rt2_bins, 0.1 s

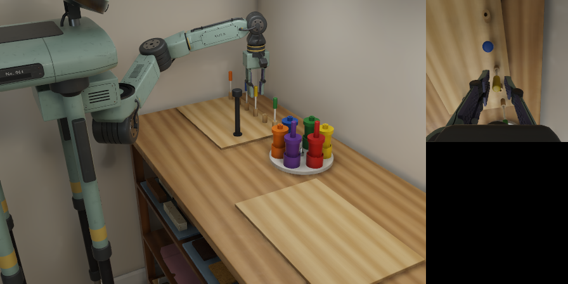R 789 161 112, 0 0 -100, 98 -18 0, 30. Base. Camera -53 -1269 747, 37 81 -45, 90 -43 -3

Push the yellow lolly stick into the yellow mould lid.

0 128 128 128 128 128 128 234 128 128 128
